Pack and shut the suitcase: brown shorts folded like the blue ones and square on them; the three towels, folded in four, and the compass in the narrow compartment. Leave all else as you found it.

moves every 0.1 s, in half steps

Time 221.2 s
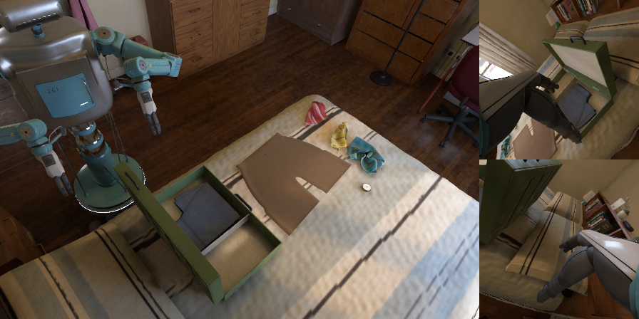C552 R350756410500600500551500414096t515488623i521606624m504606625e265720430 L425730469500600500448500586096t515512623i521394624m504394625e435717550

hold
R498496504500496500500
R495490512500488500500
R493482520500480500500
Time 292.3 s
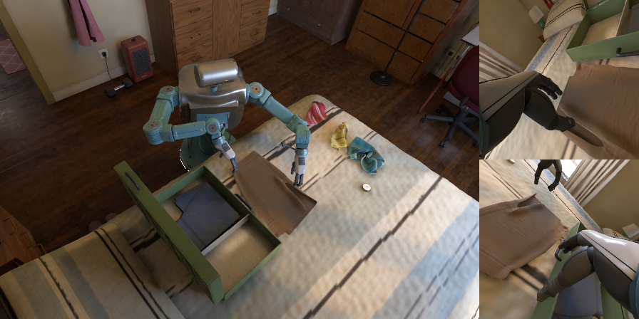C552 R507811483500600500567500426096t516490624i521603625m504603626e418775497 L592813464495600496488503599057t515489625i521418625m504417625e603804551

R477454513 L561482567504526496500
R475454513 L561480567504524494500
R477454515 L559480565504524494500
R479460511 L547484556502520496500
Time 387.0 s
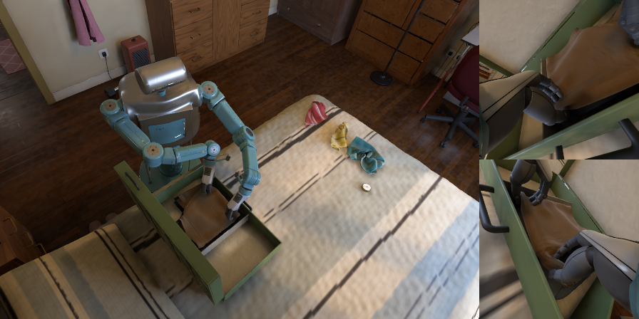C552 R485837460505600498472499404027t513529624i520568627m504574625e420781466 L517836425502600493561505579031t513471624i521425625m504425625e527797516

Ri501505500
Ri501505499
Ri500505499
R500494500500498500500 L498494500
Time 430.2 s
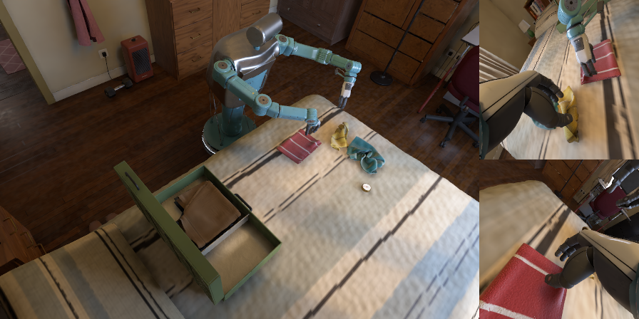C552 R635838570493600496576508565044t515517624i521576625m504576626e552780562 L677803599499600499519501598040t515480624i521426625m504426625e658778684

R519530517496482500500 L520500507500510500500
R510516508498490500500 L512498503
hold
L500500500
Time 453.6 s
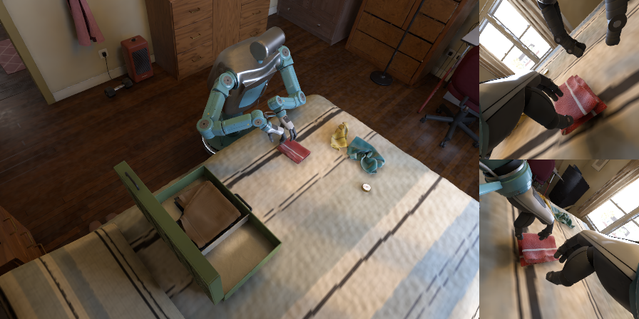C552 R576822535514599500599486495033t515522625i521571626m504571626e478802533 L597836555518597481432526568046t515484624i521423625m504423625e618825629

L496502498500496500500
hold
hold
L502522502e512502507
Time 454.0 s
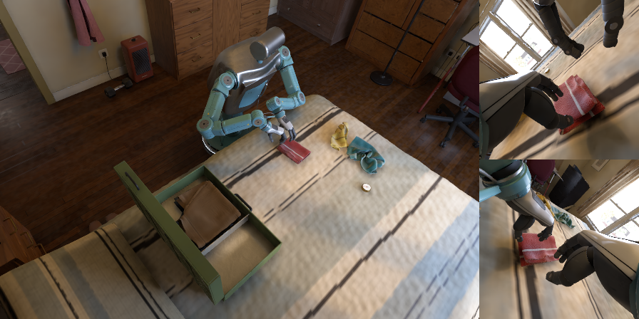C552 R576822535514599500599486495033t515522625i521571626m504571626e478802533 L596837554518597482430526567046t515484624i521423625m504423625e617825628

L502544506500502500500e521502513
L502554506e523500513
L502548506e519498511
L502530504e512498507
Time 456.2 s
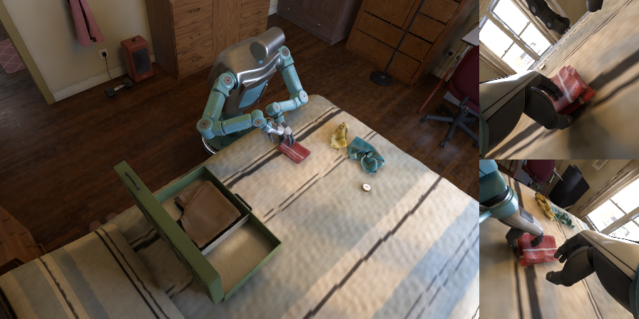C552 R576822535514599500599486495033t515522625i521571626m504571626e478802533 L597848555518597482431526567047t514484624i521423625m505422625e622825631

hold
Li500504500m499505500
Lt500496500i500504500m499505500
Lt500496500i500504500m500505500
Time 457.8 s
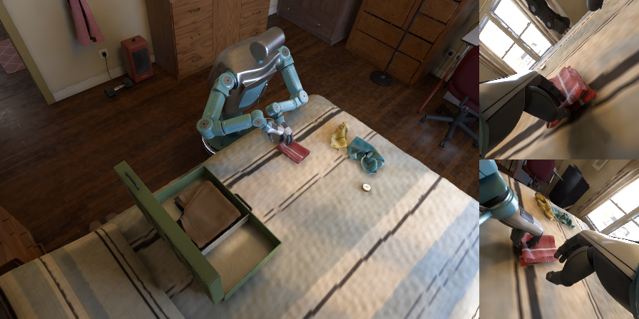C552 R576822535514599500599486495033t515522625i521571626m504571626e478802533 L597848555519596481431526567014t515468625i522439627m504439627e622825632

Lt500493499i499504499
Lt500492499
L500504502t500491497i499510497m500505498
L500504502t501486496i499514496m501507498
Lt502482493i499517494m501508497
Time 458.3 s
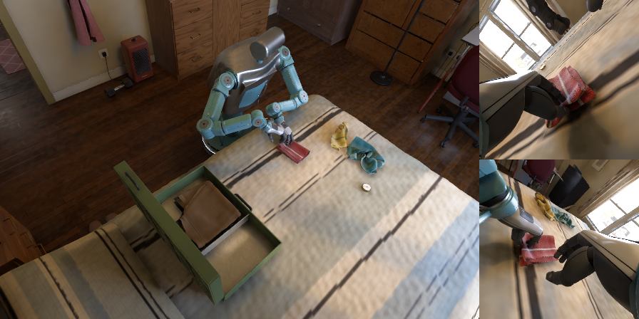C552 R576822535514599500599486495033t515522625i521571626m504571626e478802533 L597848555518596481431526567010t515464625i521440627m504439626e622825632

hold
hold
hold
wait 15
L502490498
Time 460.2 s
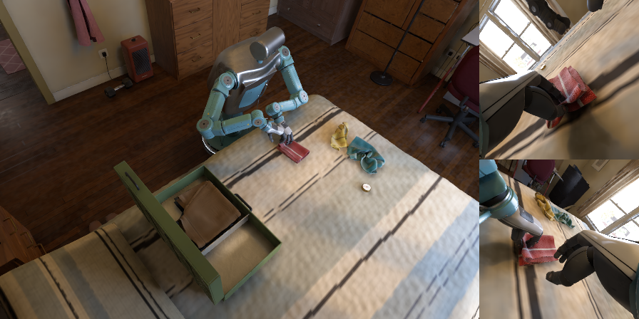C552 R576822535514599500599486495033t515522625i521571626m504571626e478802533 L597848555518596481431526567006t515462624i521441626m505441625e622825632

L504476496502500500500
L506462494e511472483
L508450494e519454477
L512444493e521446477
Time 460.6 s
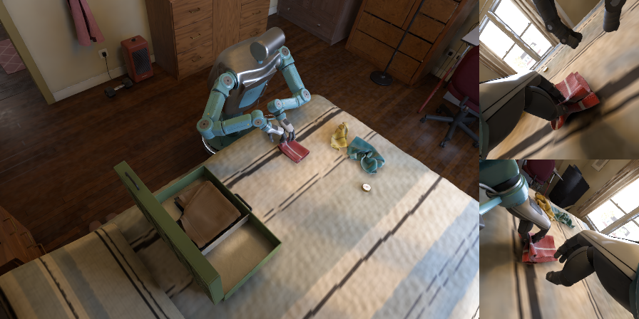C552 R576822535514599500599486495033t515522625i521571626m504571626e478802532 L599839554518597482431526568004t515461624i521442626m505441625e624820628

L514444491500498498500e519446479
L520448491500496498500e515456483
L525450489498496498500e513466489
L529452489498496498500
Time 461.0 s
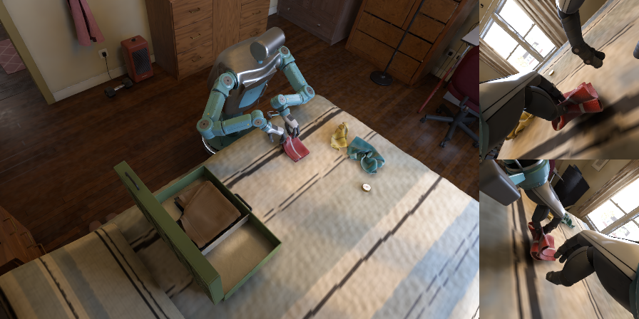C552 R576822535514599500599486495033t515522625i521571626m504571626e478802532 L603828552520596482430527566004t515461624i521442626m505441625e627810625

L529452489498494496500
L529452489498494496500
L527452489496496498500
L524460491496496498500
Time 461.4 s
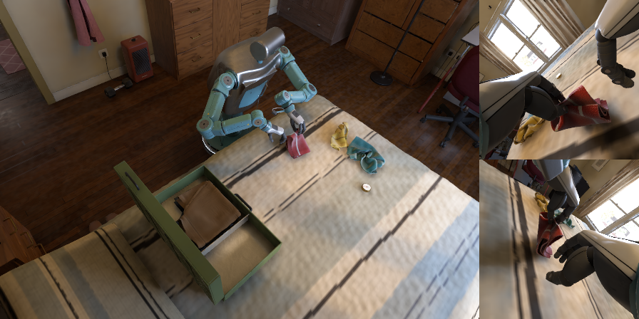C552 R576822535514599500599486495033t515522625i521571626m504571626e478802532 L609818550523596481428530563004t515461624i521442626m505441625e629805624

L518472495
L510484496500498498500
hold
hold
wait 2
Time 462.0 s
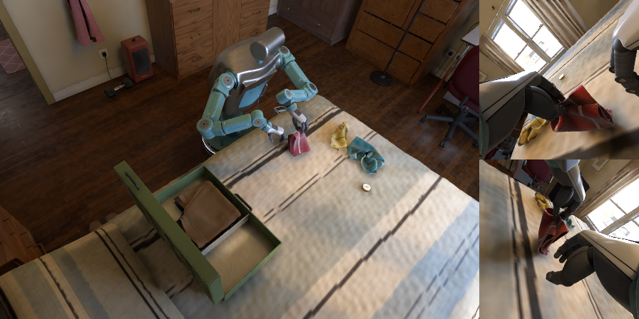C552 R576822535514599500599486495033t515522625i521571626m504571626e478802533 L611816549524595481427530562004t515461624i521442626m505441625e630802623

L510488506498500500500
L521472513498498498500e524472509
L535456520496496496500e539448514
L543446522496494496500e545434518
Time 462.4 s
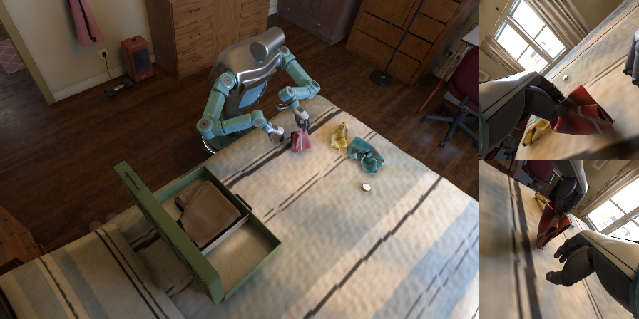C552 R576822535515599500599485495033t515522625i521571626m504571626e478802533 L615810552525595480427533560004t515461624i521442626m505441625e634797625

L547442524496494496500e545430524
L547440524496496496500e543426528
L545440526496496496500e538426532
L547444526496494498500e534428536
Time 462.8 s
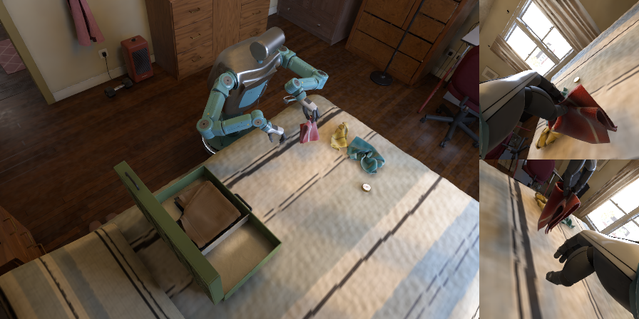C552 R576822535514599500599486495033t515522625i521571626m504571626e478802533 L625798557529593478426537556004t514461624i521442626m505441625e643782631

L550458537498494498500e538438548
L554476547500496498500e541448560
L555486553500496498500e541454568
L555488555498496498500e536458572
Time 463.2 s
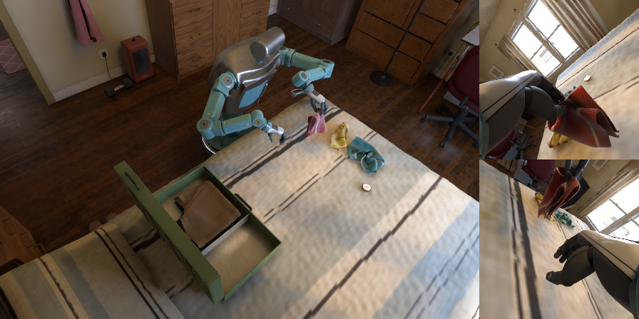C552 R576822535515599500599485495033t515522625i521571626m504571626e478802533 L636791566531592478425539553004t514461624i521442626m505441625e652770643

L555490557498496498500e534474574
L555490557500494498500e531494568
L555490557e527500567
L555490555500496498500e525502571
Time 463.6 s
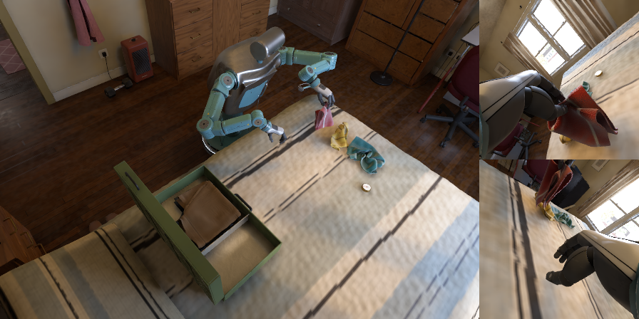C552 R576822535515599500599486495033t515522625i521571626m504571626e478802533 L648789578533592478424540551004t514461624i521442626m505441625e658767658

L557488555498496498500e520504573
L555488555498494498500e518508573
L555490555e513508571
L555490555500496498500e510506577
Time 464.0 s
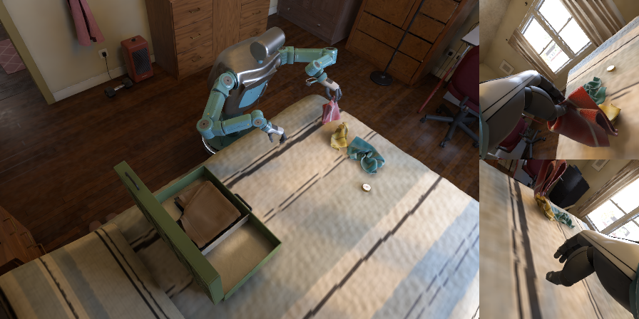C552 R576822535515599500599486495033t515522625i521571626m504571626e478802533 L660787590535591478423541548004t514461624i521442626m505440625e662768673

L555490557500494498500e506506574
L555490557500494498500e502510572
L555490555498496498500e497508570
L555488555498496498500
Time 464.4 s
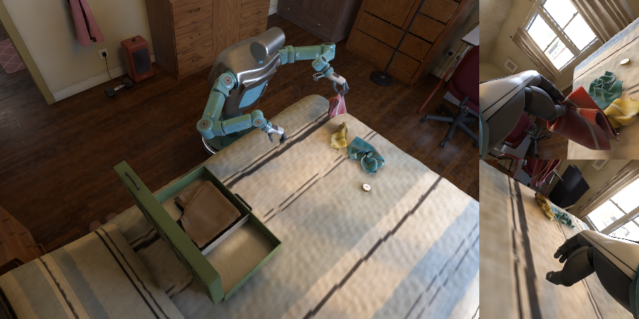C552 R576822535515599500599485495033t515522625i521571626m504571626e478802533 L671785600537591479422542545004t514461624i521442626m505440626e663770689

L555488557498496498500
L557490557500494498500
L557490557500494498500
L555490555498496498500
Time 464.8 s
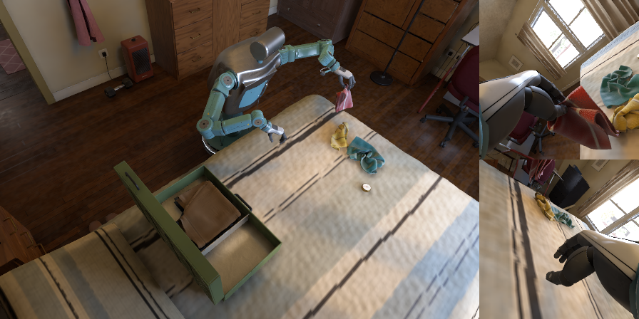C552 R576822535515599500599485495033t515522625i521571626m504571626e478802533 L684782614539590480421544542004t514461624i521442626m505440626e660772703

L555490555498496498500
L553490555498496498500
L546492546498496498500
L534494534t503486495
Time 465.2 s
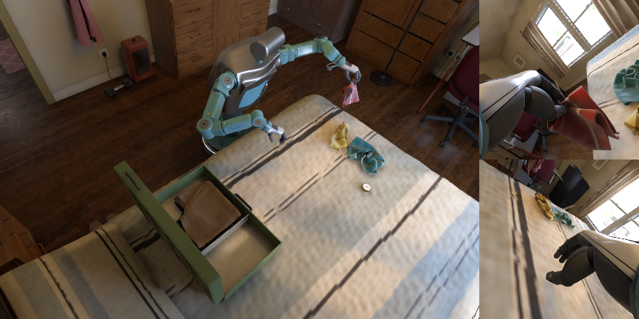C552 R576822535515599500599485495033t515522625i521571626m504571626e478802533 L695781625540589479420545539004t514461624i521442626m505440626e657775713

L519496517500498498500
L506498506
hold
hold
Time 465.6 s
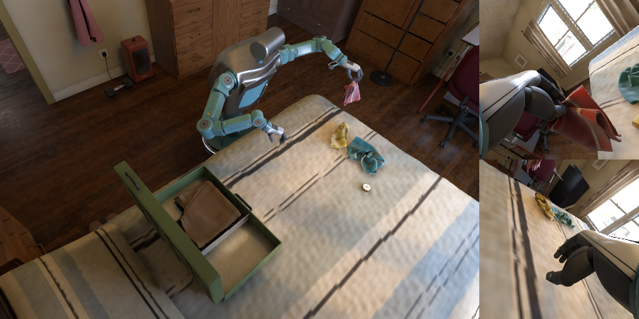C552 R576822535514599500599486495033t515522625i521571626m504571626e478802533 L698780627541589480420546539004t514461624i521442626m505440626e656775715

hold
hold
hold
hold
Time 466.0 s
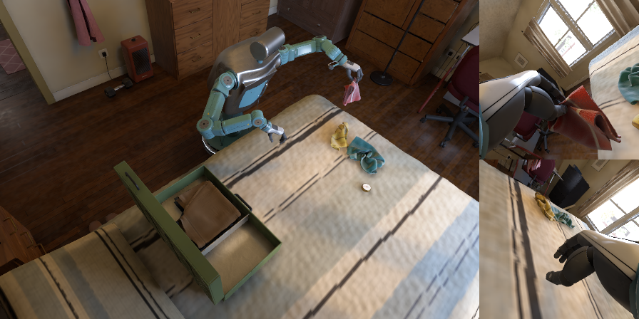C552 R576822535514599500599486495033t515522625i521571626m504571626e478802533 L698780627541589480420546539004t514461624i521442626m505440626e656775715

hold
hold
hold
hold
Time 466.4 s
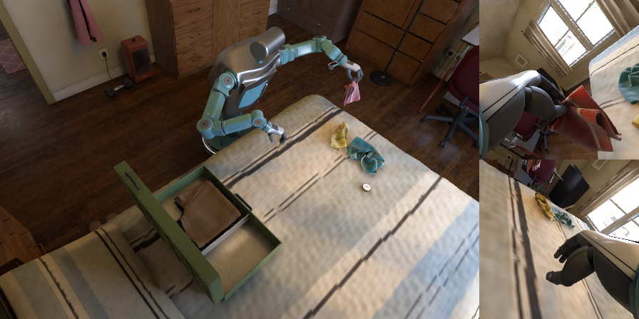C552 R576822535514599500599486495033t515522625i521571626m504571626e478802533 L698780627541589480420546539004t514461624i521442626m505440626e656775715

hold
hold
B500500498
B501498491
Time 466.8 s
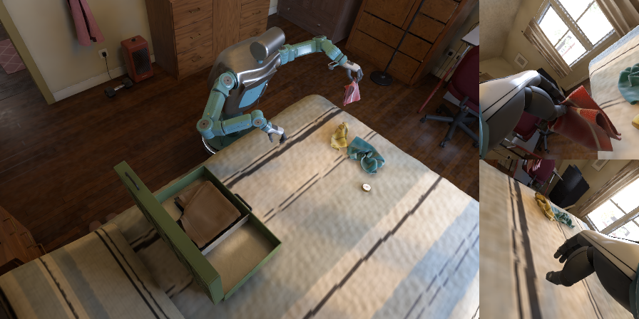C552 R576822535514599500599486495033t515522625i521571626m504571626e477802533 L698780627541589480420546539004t514461624i521442626m505440626e656775715

B502494480
B503491468
B504488457
R500500500 B506485448
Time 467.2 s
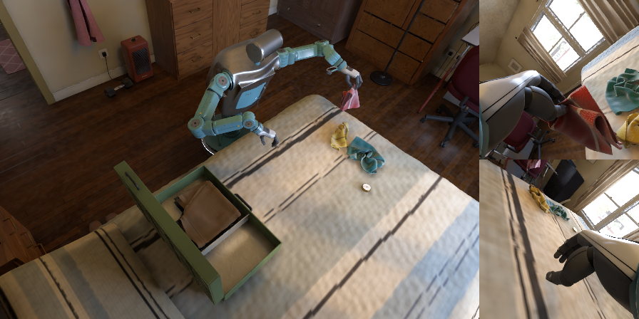C552 R562822527514599498598486486033t515522625i521571626m504571626e463802533 L691780607539589476424546546004t514461624i521442626m505440626e657775699

B506483439
B506481432
L500498500500500500500 B507480428
L500498500 B507479425
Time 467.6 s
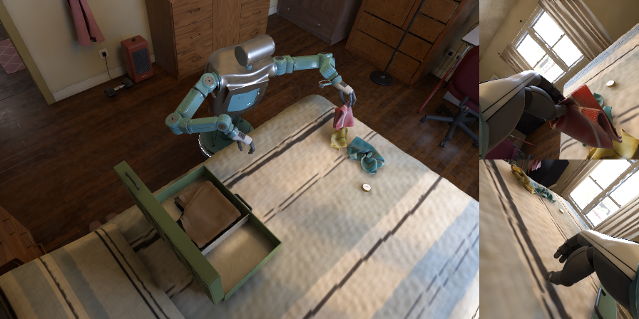C552 R527822513514599495593485466033t515522625i521571626m504571626e432802540 L670780566534589469435546560004t515461624i521442626m505440626e655775662

B507479423
L498498502 B507479423
B507480426
B506481431
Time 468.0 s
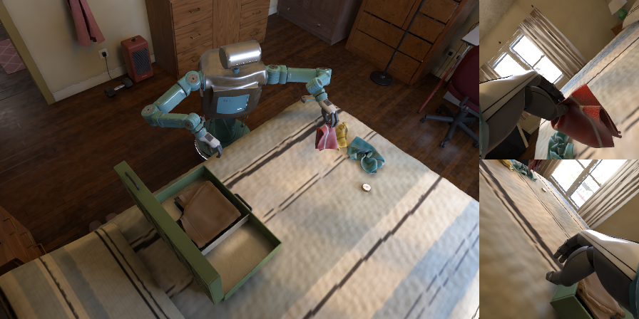C552 R490822507513599493584485448033t515522625i521571626m504571626e398802554 L640780529526589463448546572004t515461624i521442626m505441625e644775622

B505482437
B505484444
R500500500500500502500 B505487453
Lm500505498 B504491464
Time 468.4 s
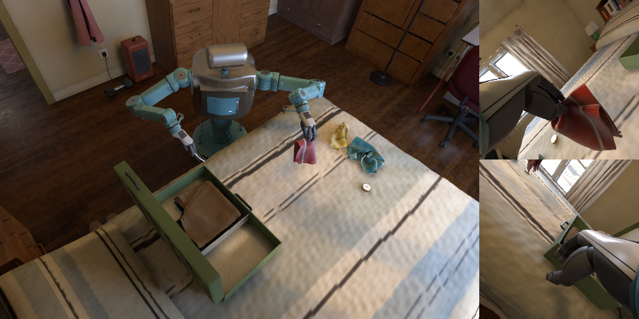C552 R455822508511599491573485433033t515522625i521571626m504571626e375802571 L607780502519589458463546581004t516461624i521442626m505441625e629775594

B503494475
B501496487
B502497496
B505495501
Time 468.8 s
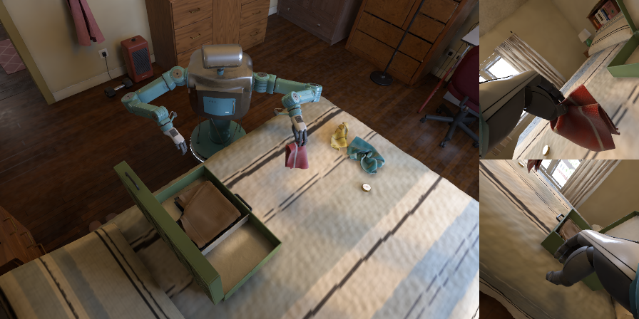C552 R443822510510599490569486429033t515522625i521571626m504571626e370802575 L594780494516589457468546583004t516461624i521442626m504441625e624775587

B511490501
B518483500
B524477500
B528472500
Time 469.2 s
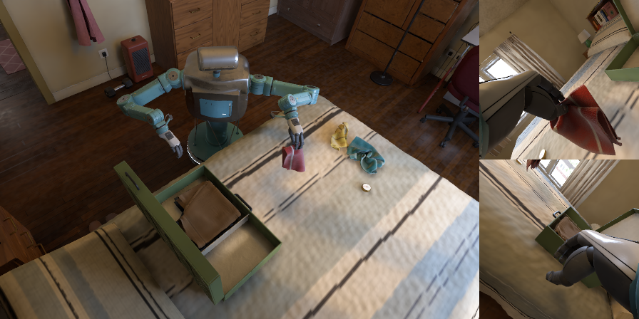C552 R437822503510599490569486429033t515522625i521571626m504571626e363802568 L588780487516589457468546583004t516461624i521442626m504441625e618775580

B533467500
R500500500 B537463500
B541460501
B544457501
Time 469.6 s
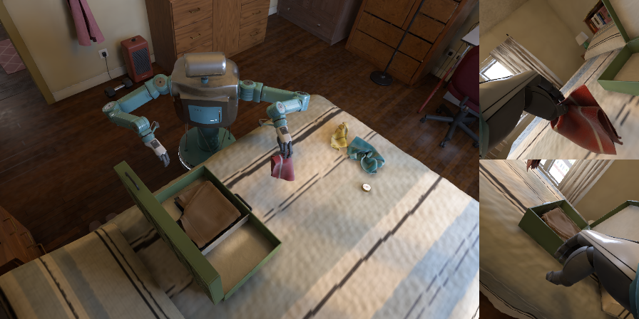C552 R421822487510599490569486429033t515522625i521571626m504571626e347802552 L572780472516589457468546583004t516461624i521442626m504441625e602775565

B547454500
B549453500
B550452501
B550451501
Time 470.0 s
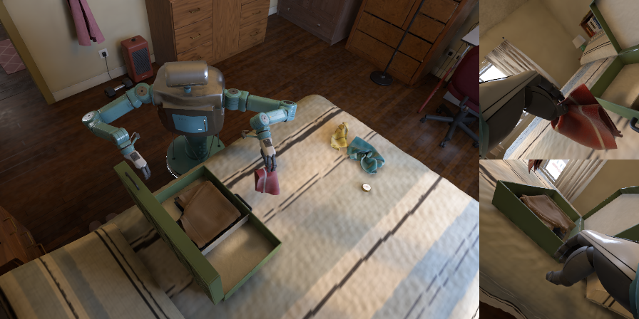C552 R400822466510599490569486429033t515522625i521571626m504571626e326802531 L551780451516589457468546583004t516461624i521442626m504441625e581775544

B549451500
B548453500
B546455501
B544457501
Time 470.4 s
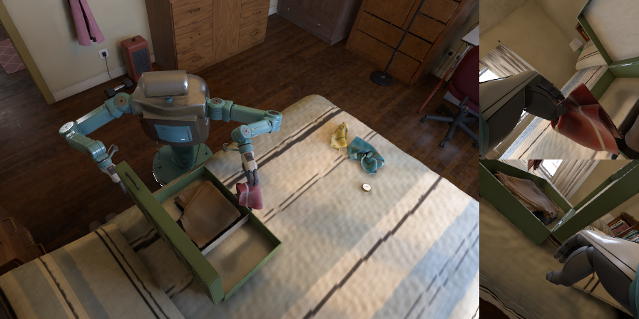C552 R379822445510599490569486429033t515522625i521571626m504571626e305802510 L530780430517589457468546583004t516461624i521442626m504441625e559775523

B541460500
B537464500
B533468500
B528473501
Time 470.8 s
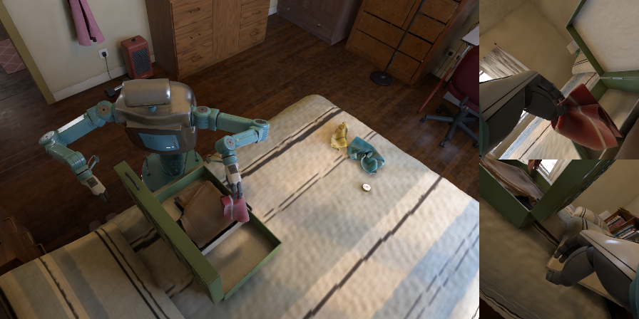C552 R362822429510599490569486429033t515522625i521571626m504571626e288802494 L514780414517589457467546583004t516461624i521442626m504441625e543775507

B522478501
B517483500
B511489500
B505495500
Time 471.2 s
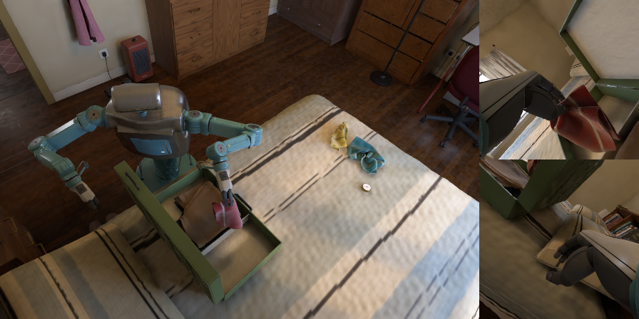C552 R355823421510599490569486429033t515522625i521571626m504571626e281802486 L506780406517589457467546583004t516461624i521442626m504441625e535775500

hold
hold
hold
hold
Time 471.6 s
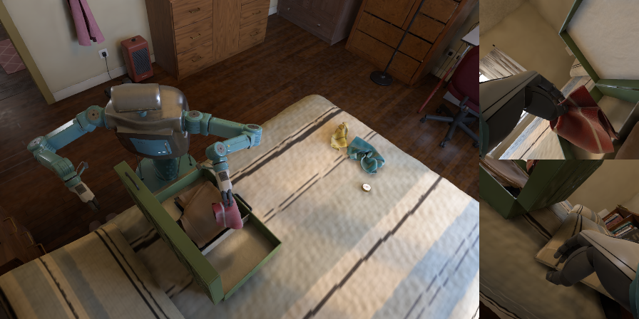C552 R355822421510599490569486429033t515522625i521571626m504571626e280802486 L506780406517589457467546583004t516461624i521442626m504441625e535775499

hold
hold
hold
hold
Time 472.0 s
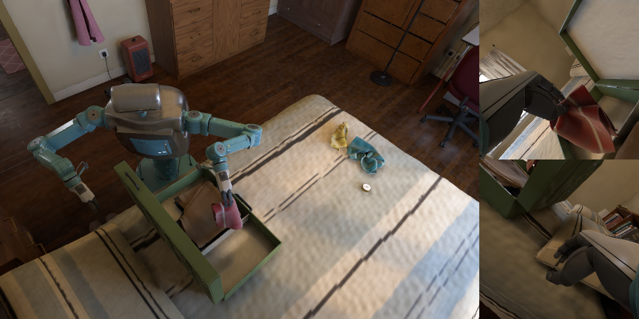C552 R355822421510599490569486429033t515522625i521571626m504571626e280802485 L506780406517589457467546583004t516461624i521442626m504441625e535775499

hold
hold
hold
hold
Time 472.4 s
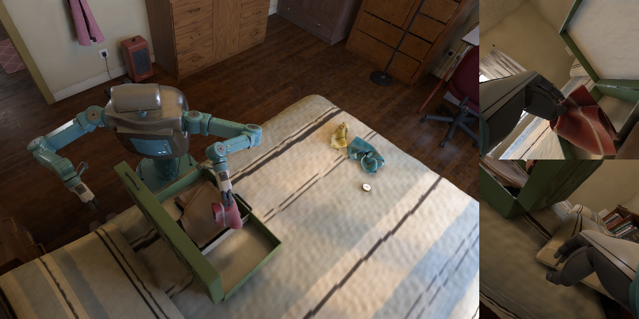C552 R354822421510599490569486429033t515522625i521571626m504571626e280802485 L506780406517589457467546583004t516461624i521442626m504441625e535775499

hold
hold
hold
hold
